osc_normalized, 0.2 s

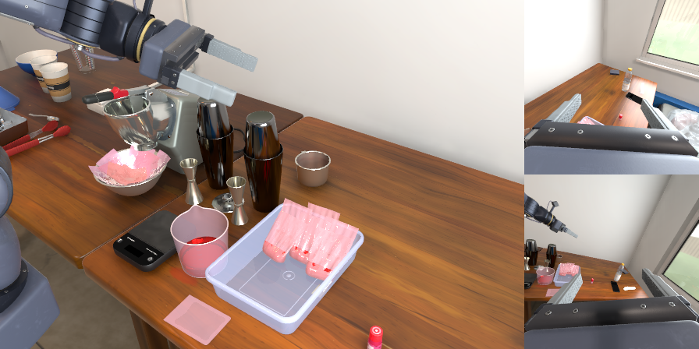R 399 -27 476, 32 95 -7, 87 -26 41, 110. L 291 507 422, 83 42 -36, 46 -89 1, 110. Camera 732 49 683, -55 62 -56, 77 64 -4

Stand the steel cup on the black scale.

[0.000, 0.000, 0.000, 0.000, 0.000, 0.000, -1.00, 0.000, 0.205, -0.120, -0.047, 0.094, 0.199, -1.00]
